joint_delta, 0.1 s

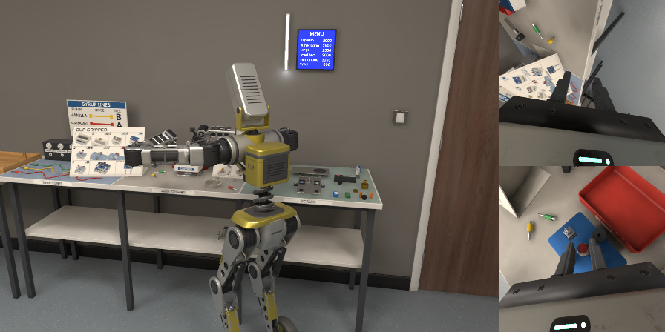R joints 84 4 -83 47 -119 57 34, 699 -12 978, 60 16 -78, 25 -97 0, 26. L joints 89 65 -86 121 -126 74 -73, 507 266 1026, 66 6 -75, -55 72 -43, 39. Torso joints 414. Base. Camera -1327 1010 1591, 78 -56 -29, -58 -81 1

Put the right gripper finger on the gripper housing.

R517508506517509520499500 L500500500501500500500500 B500500500
